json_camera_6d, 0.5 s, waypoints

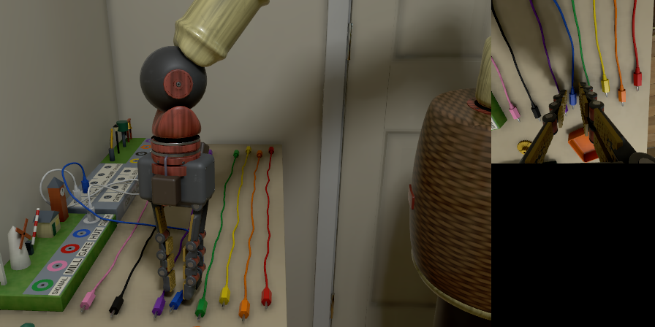R -92 161 688, -1 96 29, 97 8 -22, 21. Base. Camera 433, -1 -93 -36
{"arm": {"position": [-0.092, 0.161, 0.688], "rotation": [0.236, -0.282, 0.930, 0.972, 0.076, -0.224], "gripper": 0.021}, "base": [0.000, 0.000, 0.000]}

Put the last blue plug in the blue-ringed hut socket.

{"arm": {"position": [-0.091, 0.176, 0.694], "rotation": [0.236, -0.281, 0.930, 0.972, 0.076, -0.224], "gripper": 0.021}, "base": [0.000, 0.000, 0.000]}
